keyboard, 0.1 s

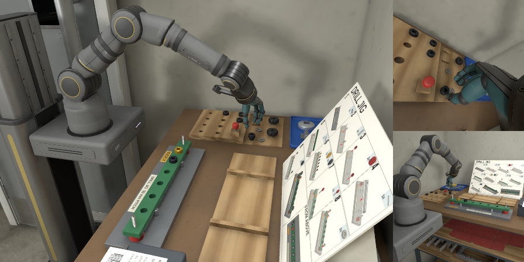R 162 462 896, -1 100 0, 74 1 67, 33, tips 13 16 104, 20 62 105, 5 62 105. Base. Camera 534, -2 48 88, 100 4 0

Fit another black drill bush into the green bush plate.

> f2 x1
